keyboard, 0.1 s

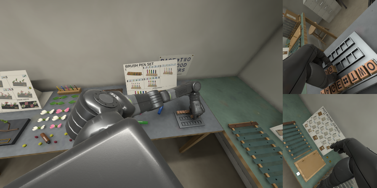R 604 191 -172, 0 100 0, 84 0 55, 96, tips 15 -12 123, 21 106 124, 4 106 125, -13 107 122, -28 104 102. L 361 635 353, 20 98 1, -12 1 99, 7, tips 15 -32 124, 16 -62 125, 7 -45 63, -10 -43 56, -22 -42 51. Base. Head 57 48. Camera 671, 0 75 66, 100 0 0

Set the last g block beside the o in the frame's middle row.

L> z2 thumb 0 2 0 index -1 -1 0
